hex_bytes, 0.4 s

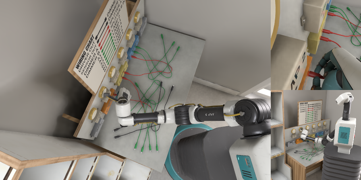R -178 1139 304, -48 88 6, 42 17 89, 0, tips 15 36 106, 18 57 109, 7 45 62, -10 43 56, -22 42 51. Base. Camera 1985, -6 96 29, 100 6 0

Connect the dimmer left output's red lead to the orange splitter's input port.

7E38037FE800800800F167B66D288D7BD9328A3800800800800800800800800800800800800
